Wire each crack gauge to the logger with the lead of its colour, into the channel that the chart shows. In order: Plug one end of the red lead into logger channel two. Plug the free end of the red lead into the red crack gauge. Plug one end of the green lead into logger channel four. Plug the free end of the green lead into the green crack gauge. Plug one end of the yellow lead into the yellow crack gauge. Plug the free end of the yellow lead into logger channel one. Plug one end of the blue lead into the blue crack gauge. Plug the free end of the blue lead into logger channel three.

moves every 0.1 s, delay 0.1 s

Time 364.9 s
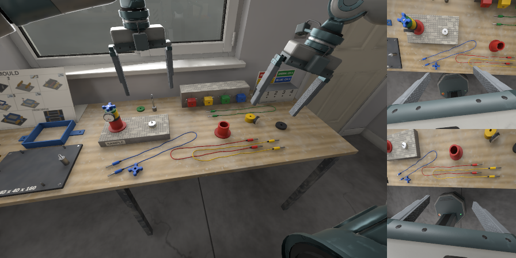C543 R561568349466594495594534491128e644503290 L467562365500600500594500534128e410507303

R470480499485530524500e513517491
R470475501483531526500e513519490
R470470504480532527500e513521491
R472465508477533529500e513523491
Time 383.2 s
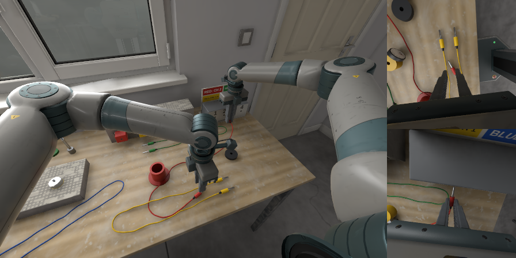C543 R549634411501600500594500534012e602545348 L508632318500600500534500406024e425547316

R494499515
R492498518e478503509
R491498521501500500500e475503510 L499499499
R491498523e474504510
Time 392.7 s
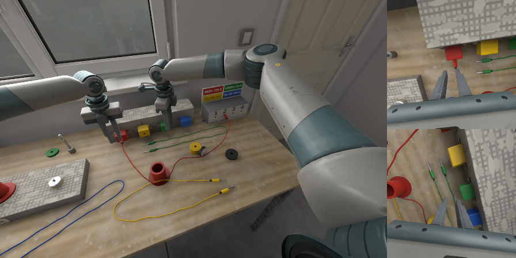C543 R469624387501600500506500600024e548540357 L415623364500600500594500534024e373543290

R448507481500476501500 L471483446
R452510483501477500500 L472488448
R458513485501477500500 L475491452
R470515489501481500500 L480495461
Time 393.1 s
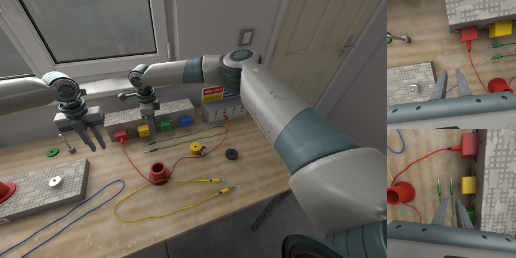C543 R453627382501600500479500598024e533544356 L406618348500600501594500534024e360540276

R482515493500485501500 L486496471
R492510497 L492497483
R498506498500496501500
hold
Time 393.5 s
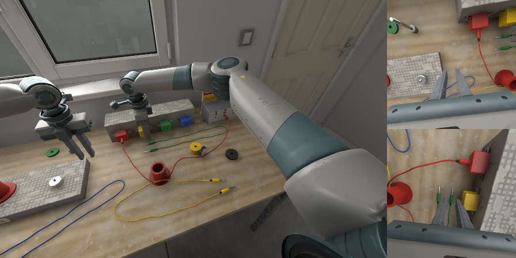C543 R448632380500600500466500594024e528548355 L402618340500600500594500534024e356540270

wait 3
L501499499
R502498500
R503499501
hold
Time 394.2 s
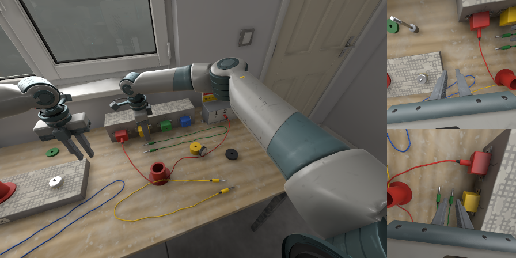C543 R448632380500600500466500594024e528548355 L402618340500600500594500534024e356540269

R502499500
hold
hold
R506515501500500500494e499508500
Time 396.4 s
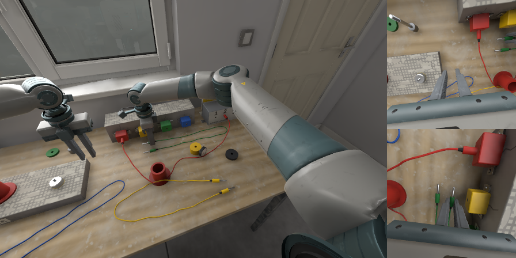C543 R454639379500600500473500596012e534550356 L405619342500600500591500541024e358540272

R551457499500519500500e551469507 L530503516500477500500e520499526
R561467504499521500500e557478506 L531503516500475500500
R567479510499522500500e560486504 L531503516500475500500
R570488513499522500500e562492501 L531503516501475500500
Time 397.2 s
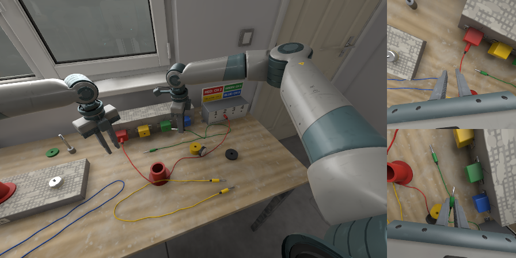C543 R494625386499600501519499598012e573539357 L424621353500600500556500583024e371540288

R570499517499521499500e552501489 L530504516500475500500
R571499517500521499500e550500487 L530504516500475500500
R570499517500521499500e548499485 L530504516501475500500
R570499517500521500500e546501484 L529505516501475500500
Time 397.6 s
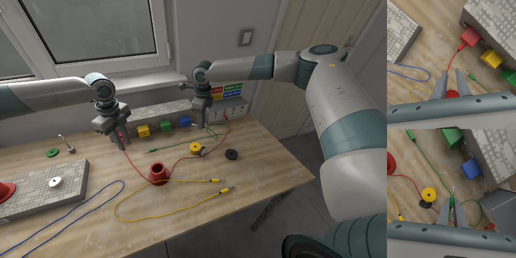C543 R517625391500600500542500591012e591539352 L434623358500600500530500595024e379541295

R570499517500521500500 L529505516501475500500
R570499517500521499500 L529507516500475500500
R570499517500521499500 L529508515500475500500
R569499517500521499500 L528510515501475500500e530506519
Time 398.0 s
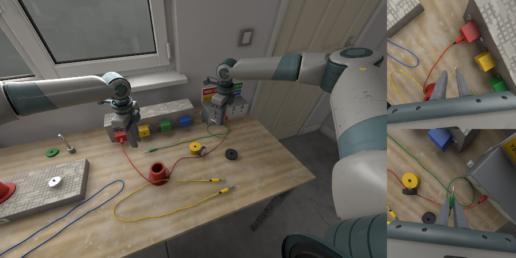C543 R540625398500600500563500578012e606540346 L443625364500600499502501600024e388542302

R569499517500521500500 L524512513501474500500e527506516
R569500518500521500500e528503483 L520514511501475499500
R567502522501521500500 L514513507501479499500
R563506526501521499500 L508512504500484499500
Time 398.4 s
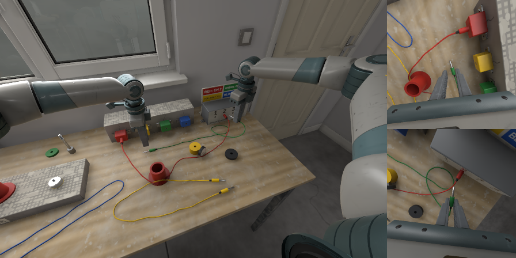C543 R562626404499600500579501561012e617541339 L451629368500600500474500597024e395544306

R553512531501521499500 L503507501
R540517535500521499500 L501504500500496500500
R523518532500518499500
R509516526501513499500
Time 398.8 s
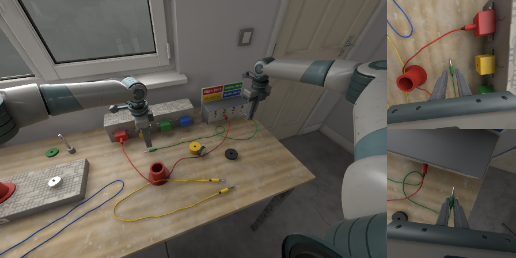C543 R578631415499600499591501540012e616545340 L452631369500600500466500594024e396545306

R501510515501508499500
hold
hold
hold
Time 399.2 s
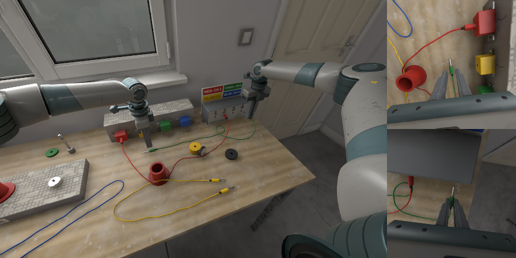C543 R578633419500600500594500534012e613547343 L452632369500600500466500594024e396545306

hold
hold
hold
hold
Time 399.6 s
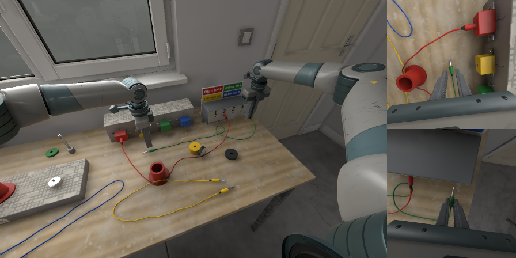C543 R578633419500600500594500534012e613547343 L452631369500600500466500594024e396545306

R498498498 L499499498
R497498498 L498499498
hold
hold
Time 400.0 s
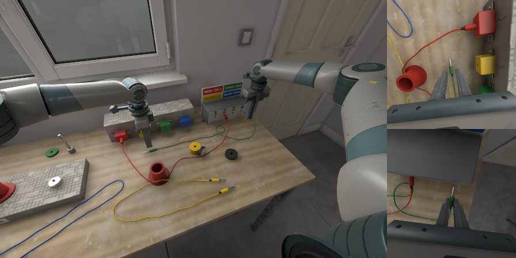C543 R578633419500600500594500534012e612547343 L451632369500600500466500594024e396545306

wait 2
R496499501
R492500503
R491500505
R493500507e485500508
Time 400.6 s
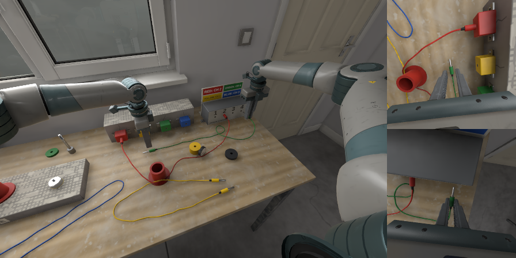C543 R576634420500600500594500534012e610547344 L451631369500600500466500594024e396545306

R494499509
R495498511501500500500
R494499514
R493499518
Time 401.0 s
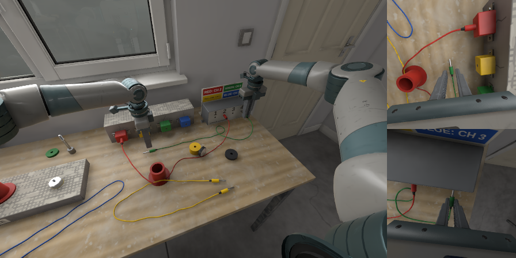C543 R574634423500600500594500534012e606547346 L451632369500600500466500594024e396545306

R491499521
R491498523
R492498518
hold
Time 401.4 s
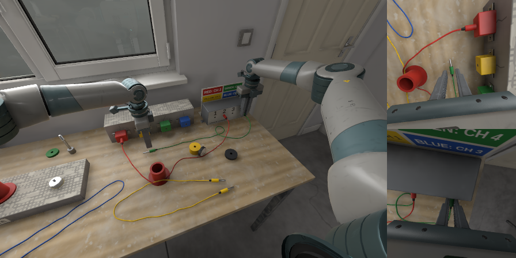C543 R572634429500600498594501534012e597550351 L451632369500600500466500594024e396546307

R499499502
R501499497
R501499496
hold
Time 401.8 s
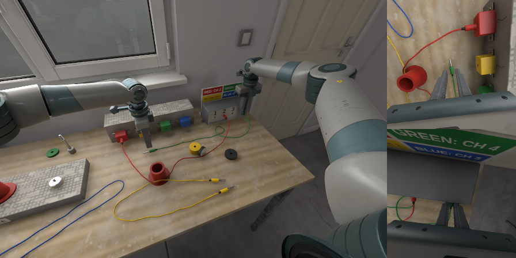C543 R572634429500600499594500534012e599549350 L451632369500600500466500594024e396546307

hold
R499498497
hold
hold
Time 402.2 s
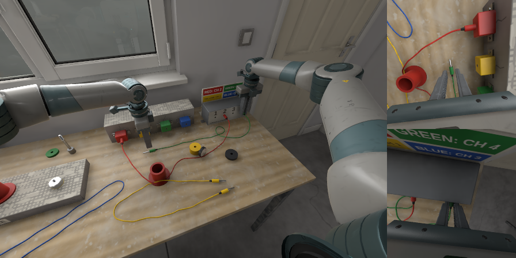C543 R572634428500600500594500534012e600549349 L451632368500600500466500594024e396545306

R499498497500500501512 L505515500
R500497497 L510530501
R500490496 L510537501
R502482494501500500500 L506531501
R505473484e517483491 L502519500501500500500
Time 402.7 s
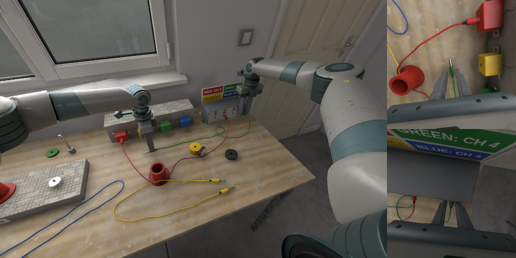C543 R573633428500600500594501534024e602548348 L454641369500600499466501594024e399552308

R508468474 L500511499
R508474475
hold
hold
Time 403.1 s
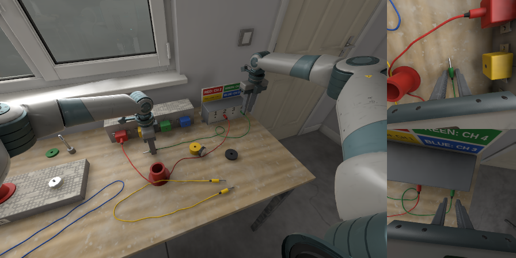C543 R575625422500600501594500534024e610542344 L454645369500600500466500594024e399554308

L499500500500500500476
hold
hold
hold
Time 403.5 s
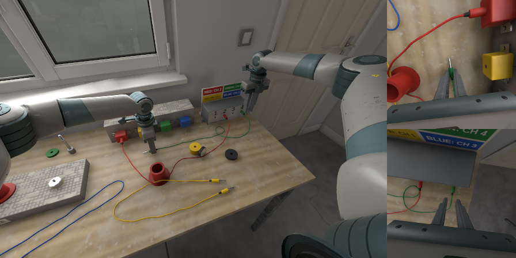C543 R575624421500600500594500534024e610542343 L454645369500600500466500594012e399554308

hold
hold
L500495499500504500500
L500490498500508500500
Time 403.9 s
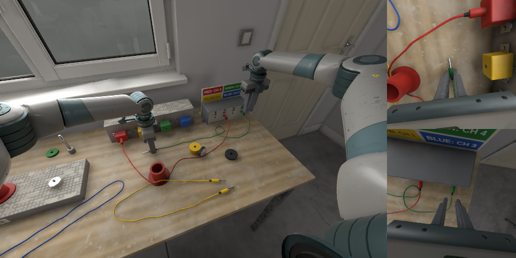C543 R575624421500600500594500534024e610542344 L454645369500600500467500594012e399554308

L500483498500515500500
L501479498500520500500
Re496502502 L502477499500523500500e502488501
L503477499500524500500e503487501
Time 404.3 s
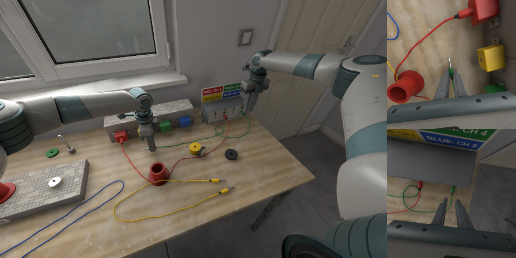C543 R575624421500600500594500534024e610542344 L455639369500600500486500599012e399551308

L504477499500525500500
L506477499500525500500
L508479498500525500500
L511481498500525500500
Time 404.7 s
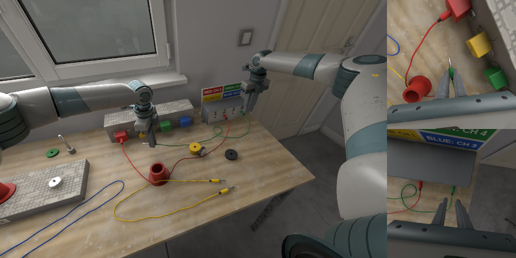C543 R575625421500600500594500534024e610542344 L456632369500600500515500599012e399547308

L515484498500525500500
L518489499500525500500
L520494499500525500500
L522499499500525500500e518502507
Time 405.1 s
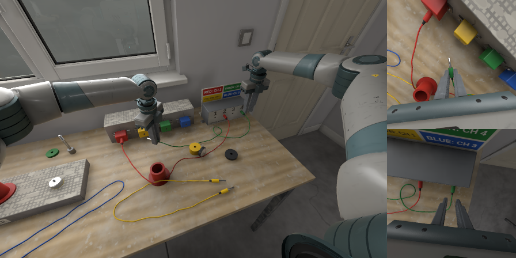C543 R575625421500600500594500534024e610542344 L462628369500600500542500591012e403546309

L522503500500525500500
L521505502500525500500
L519506506500525500500
L516507510500525500500
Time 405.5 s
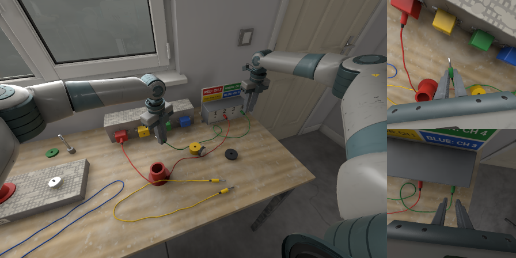C543 R575624421500600500594500534024e610542344 L469630370500600500566500575012e409547312

L511507514501525500500
L506507517501525500500
L501507517501525500500
L498506516501524500500
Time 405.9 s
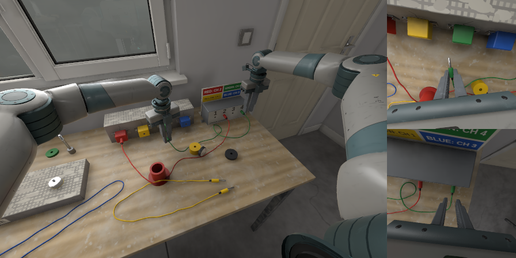C543 R575624421500600500594500534024e610542344 L472632376500600500585500553012e414550314

L496504513501520500500e512505504
L497502509500515500500
L497500505500509500500
hold
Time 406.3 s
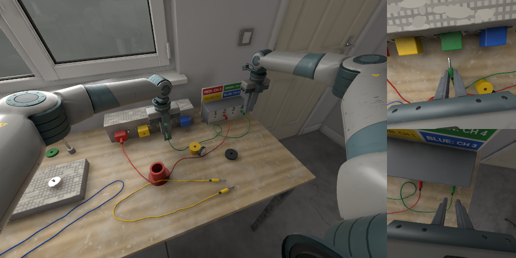C543 R575624421500600500594500534024e610542344 L471633380500600500593500536012e417551314

hold
hold
hold
L503500503500501500500
L505501508
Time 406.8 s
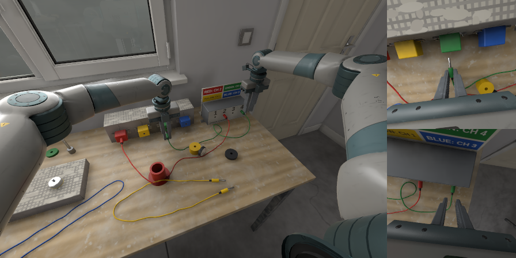C543 R575624421500600500594500534024e610542344 L471633380500600500594500534012e418551315

L505501510
L501501510
L497500510
L495499511
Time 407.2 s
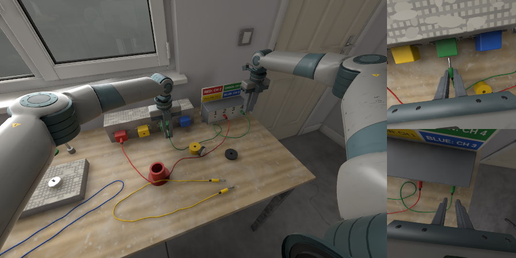C543 R575624421500600500594500534024e610542343 L472634384500600500594500534012e422553316

L493499514
L492499518
L492499521
L491499523
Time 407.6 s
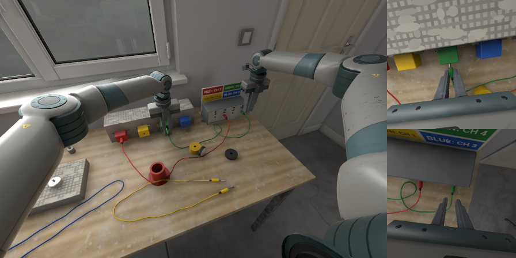C543 R575624421500600501594500534024e610542344 L470634389500600499594500534012e427554317

L492499518502500500500
L494499513
L498499502
L500499497
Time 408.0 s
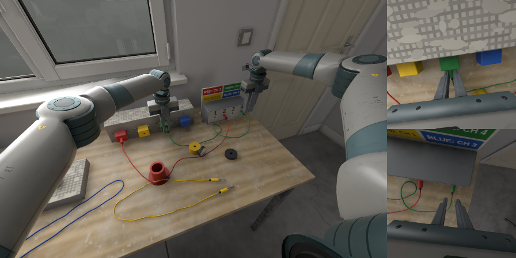C543 R575624422500600501594500534024e609542345 L469634392500600498594500534012e431556318

L500499496
hold
hold
hold
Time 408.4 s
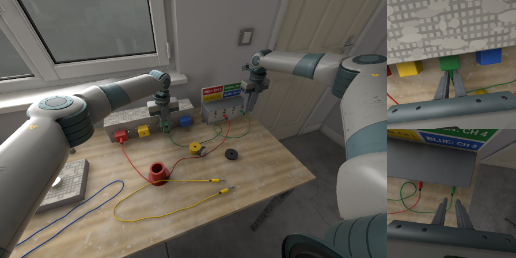C543 R575624421500600500594500534024e610542343 L469634391500600500594500534012e428555316

hold
hold
R501493494 L500498496500500500512
R503489490 L501497496
R503489490 L501490495
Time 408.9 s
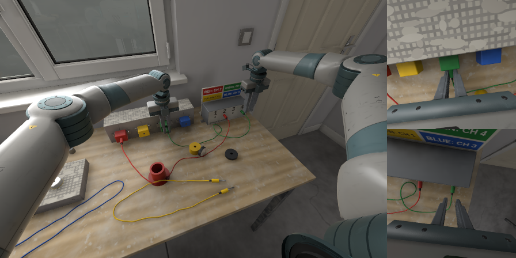C543 R575623420500600500594500534024e611541342 L469634391500600500594500534024e428555316

L501481494e501488501
L503472488
L505467481
L507470475
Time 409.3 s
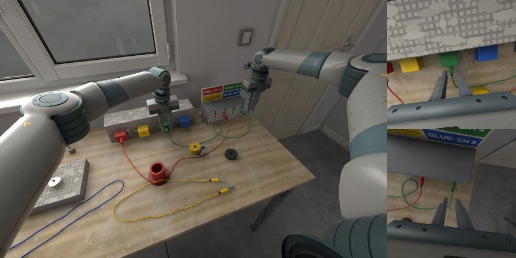C543 R576622419500600501594500534024e613541342 L470629389500600500594500534024e424550316

L508478474
L506488480
hold
hold
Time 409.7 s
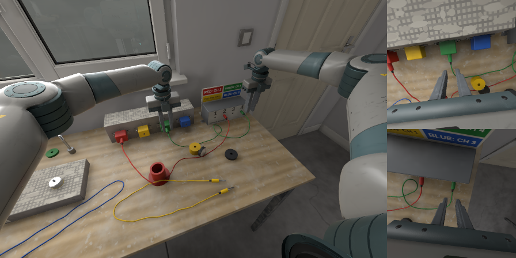C543 R576622419500600500594500534024e613541342 L473622382500600501594500534024e419545315

hold
hold
hold
B500499496
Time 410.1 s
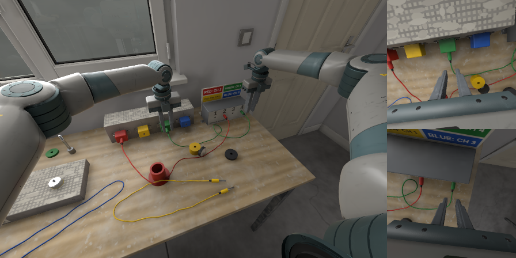C543 R576622419500600500594500534024e613541342 L473622382500600500594500534024e419546315

B501495485
B503489470
B504483455
B505478442
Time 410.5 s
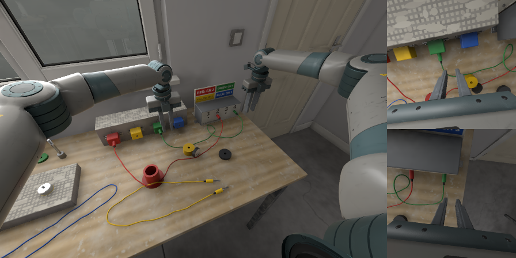C543 R576622419500600501594500534024e614541342 L474622382501600500594499534024e421546315

B505475433
L500498498 B505473427
B505473426
B505474429
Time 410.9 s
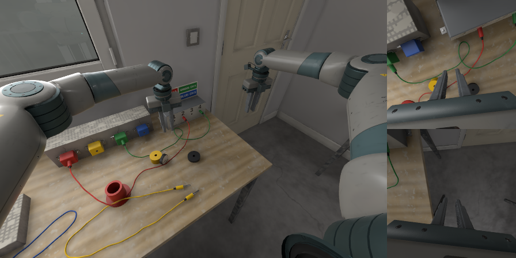C543 R576622419500600500594500534024e613541341 L473622381500600500594500534024e419545315

B505477436
B504480445
B503485458
B502491474
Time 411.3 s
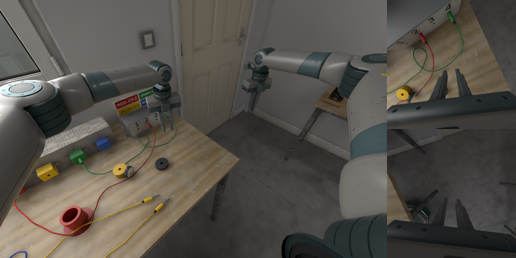C543 R575622418499600500594500534024e612541341 L472622381500600500594500534024e418545314

hold
R497497498
hold
hold
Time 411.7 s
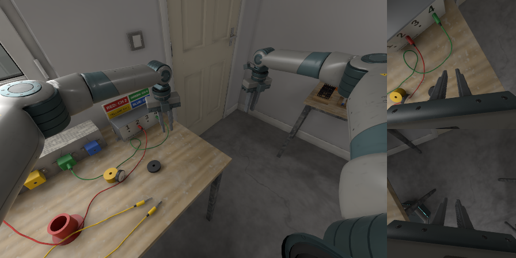C543 R575621419500600501594500534024e613541342 L472622382500600500594500534024e419546315

hold
hold
hold
hold
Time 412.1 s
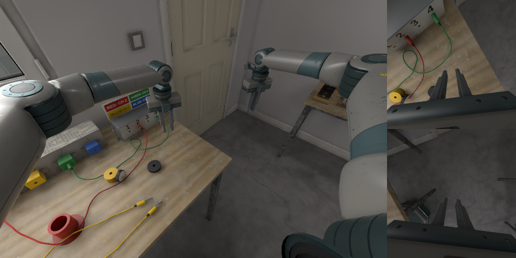C543 R576622419500600500594500534024e612541342 L473622381500600500594500534024e419546315

L497499489500504500500
L495500479500508500500
L493501467500515500500
L490501459500520500500
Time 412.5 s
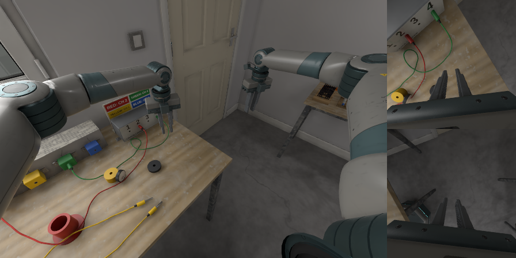C543 R576622419500600500594500534024e613541342 L472622377500600500596500527024e414545313

L489501454500524500500
L489501452500525500500e465498487
L489501452500526500500e468497487
L489501452499526500500e469497486
